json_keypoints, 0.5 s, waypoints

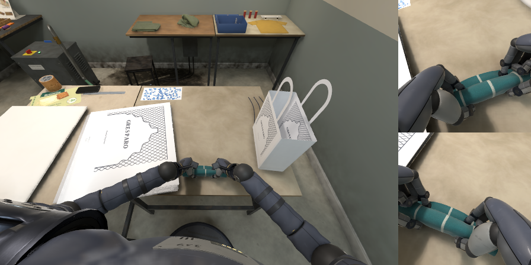R 422 2 22, -23 39 -89, 97 16 -18, 6, tips 16 30 124, 16 58 125, 6 45 63, -10 42 56, -22 42 51. L 406 91 22, -9 -45 -89, -97 -17 18, 8, tips 16 -29 124, 16 -59 125, 7 -45 63, -10 -43 56, -22 -42 51. Base. Camera 124 14 742, 59 12 -80, 19 -98 0
{"right": {"points": [448.9, -44.3, 128.7, 409.1, 0.0, 23.8, 434.0, 4.2, 19.2], "thumb": [16.3, 30.5, 123.6], "index": [15.9, 57.6, 124.9], "middle": [6.3, 44.6, 62.8], "ring": [-9.7, 42.5, 56.0], "little": [-21.9, 41.7, 51.1]}, "left": {"points": [416.7, 144.6, 128.8, 392.7, 88.8, 24.4, 419.9, 93.6, 19.3], "thumb": [16.4, -29.1, 123.8], "index": [15.6, -59.4, 125.1], "middle": [6.8, -45.1, 62.7], "ring": [-10.1, -43.0, 55.9], "little": [-21.9, -42.0, 51.3]}, "base": [0.0, 0.0, 0.000]}

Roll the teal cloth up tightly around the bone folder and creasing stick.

{"right": {"points": [506.1, -34.5, 110.4, 421.0, 2.0, 33.4, 436.1, 4.4, 20.5], "thumb": [15.2, 38.0, 122.5], "index": [17.1, 49.4, 122.2], "middle": [6.2, 44.6, 63.6], "ring": [-9.9, 41.9, 56.2], "little": [-21.3, 40.9, 52.1]}, "left": {"points": [474.5, 154.9, 109.6, 405.6, 92.4, 33.2, 420.6, 95.0, 20.1], "thumb": [15.5, -38.7, 121.4], "index": [16.7, -49.8, 122.0], "middle": [6.8, -45.1, 62.6], "ring": [-10.2, -43.2, 55.7], "little": [-21.5, -42.0, 51.3]}, "base": [-0.1, 0.0, -0.001]}
